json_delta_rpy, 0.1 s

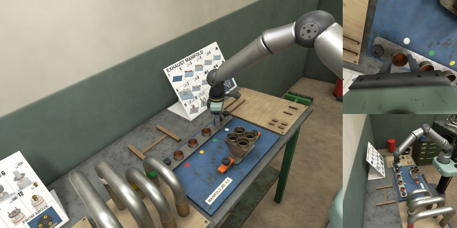R 640 49 34, -1 0 -100, -51 86 1, 44. Base. Camera 133 662 675, 67 -47 -58, -66 -74 -16

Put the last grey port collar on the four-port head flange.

{"arm": {"position": {"x": -0.3, "y": 0.0, "z": -2.0}, "grip": 0.31}}
